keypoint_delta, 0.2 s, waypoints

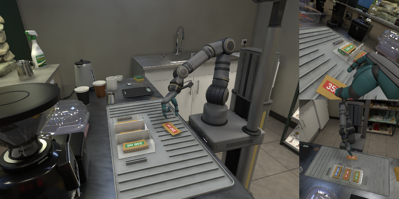R 88 424 772, 17 91 -37, -91 0 -43, 29, tips 13 11 105, 13 67 105, 6 37 62. Base. Camera 509, -1 40 92, 100 3 0

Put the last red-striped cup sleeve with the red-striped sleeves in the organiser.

R500529501505500501496500497t500500500i500500500m500500500 B500500500
